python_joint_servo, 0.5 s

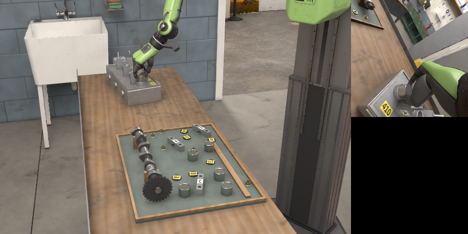R joints -61 104 97 -31 103, 386 -568 977, -7 -34 -94, 98 -20 0, 15, tips 15 26 124, 15 68 125, 6 45 63, -10 43 56. Torso joints 857. Base. Camera 1449 698 1562, -64 -64 -43, -70 71 -1
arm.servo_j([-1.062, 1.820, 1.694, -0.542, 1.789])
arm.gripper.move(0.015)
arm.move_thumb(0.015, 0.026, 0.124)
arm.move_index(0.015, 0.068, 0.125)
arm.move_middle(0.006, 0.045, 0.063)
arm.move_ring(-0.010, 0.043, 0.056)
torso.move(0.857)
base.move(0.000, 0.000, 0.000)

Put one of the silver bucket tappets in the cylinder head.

arm.servo_j([-1.056, 1.815, 1.697, -0.544, 1.782])
arm.gripper.move(0.000)
arm.move_thumb(0.017, 0.042, 0.120)
arm.move_index(0.017, 0.053, 0.121)
arm.move_ring(-0.010, 0.042, 0.056)
torso.move(0.846)
